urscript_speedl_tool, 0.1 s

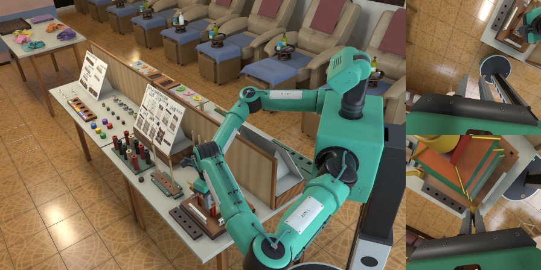R -41 1153 1155, 0 100 2, 99 1 -15, 8. L -30 888 878, 1 100 1, 62 -1 78, 26. Base. Camera 2166, -4 57 82, 100 7 0

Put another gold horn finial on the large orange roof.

speedl(in_tool([0.002, 0.002, 0.047, 0.00, 0.00, 0.00]), a=5) # right
rq_move(254) # right
speedl(in_tool([0.000, 0.000, 0.000, 0.00, 0.00, 0.00]), a=5) # left
rq_move(194) # left
set_base([0.000, 0.000, 0.00])
